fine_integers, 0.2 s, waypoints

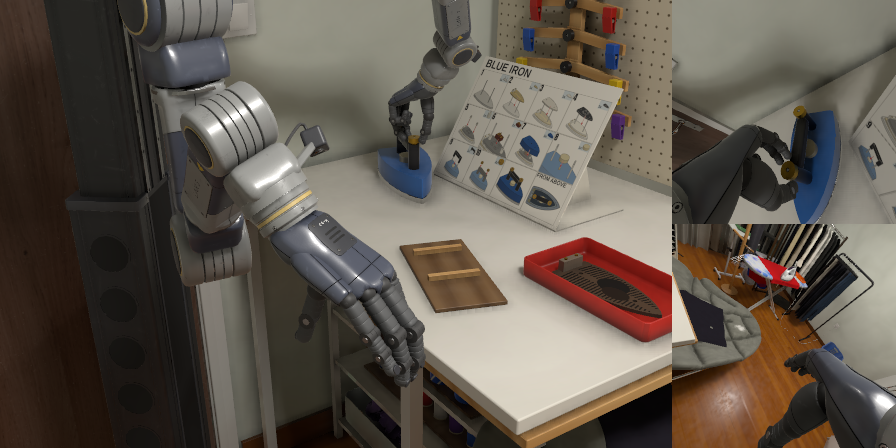R 302 -420 1040, 0 0 -100, 94 -34 0, 96, tips 15 -12 123, 21 106 124, 4 106 125, -13 107 122, -28 104 102. L 296 530 950, 0 0 -100, 81 -59 0, 30, tips 15 -25 124, 24 -69 125, 6 -69 125, -10 -40 66, -22 -39 59. Base. Camera 394 -1030 1441, -16 90 -41, 99 16 -4
30151,-42036,103992,25714,18026,50,9600,1495,-1203,12306,2111,10564,12424,395,10632,12532,-1255,10668,12163,-2815,10435,10223,29607,52986,94982,27970,14287,29,2982,1482,-2458,12419,2394,-6944,12483,638,-6935,12508,-991,-4031,6596,-2152,-3902,5914,0,0,0

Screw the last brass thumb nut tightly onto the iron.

30208,-42029,103974,25709,18024,39,9600,1492,-1200,12307,2112,10562,12425,393,10631,12533,-1256,10666,12164,-2816,10434,10224,29583,53052,94930,28033,14167,15,2317,1482,-2858,12419,2394,-6644,12483,638,-6485,12508,-1003,-4036,6569,-2120,-3830,5911,2,3,1
